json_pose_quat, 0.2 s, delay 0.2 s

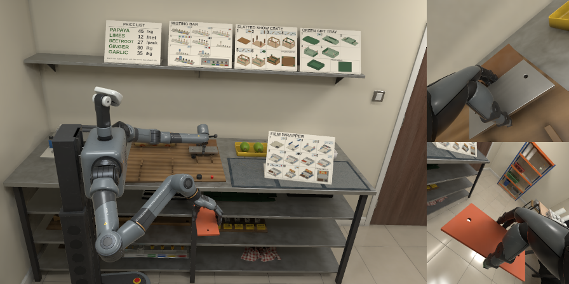R 487 -303 201, -1 0 -100, 100 -1 -1, 84, tips 17 -3 124, 28 97 125, 6 97 125, -17 98 122. L 601 658 39, -1 0 -100, -5 -100 0, 84, tips 16 3 124, 28 -97 125, 6 -98 124, -17 -98 121. Base. Camera 287 -1459 1131, 16 89 -43, 99 -15 6
{"right": {"position": [0.487, -0.303, 0.201], "rotation": [0.001, -0.712, -0.702, 0.003], "gripper": 0.084, "thumb": [0.017, -0.003, 0.124], "index": [0.028, 0.097, 0.125], "middle": [0.006, 0.097, 0.125], "ring": [-0.017, 0.098, 0.122]}, "left": {"position": [0.601, 0.658, 0.039], "rotation": [0.000, -1.000, 0.025, 0.005], "gripper": 0.084, "thumb": [0.016, 0.003, 0.124], "index": [0.028, -0.097, 0.125], "middle": [0.006, -0.098, 0.124], "ring": [-0.017, -0.098, 0.121]}, "base": [0.000, 0.000, 0.000]}

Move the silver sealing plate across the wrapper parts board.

{"right": {"position": [0.487, -0.303, 0.202], "gripper": 0.070, "thumb": [0.018, 0.030, 0.125], "index": [0.032, 0.078, 0.127], "middle": [0.003, 0.087, 0.125], "ring": [-0.021, 0.092, 0.123]}, "left": {"position": [0.575, 0.648, 0.079], "rotation": [-0.001, -1.000, 0.025, 0.004], "gripper": 0.070, "thumb": [0.018, -0.034, 0.122], "index": [0.026, -0.075, 0.126], "middle": [0.006, -0.087, 0.124], "ring": [-0.017, -0.092, 0.122]}}
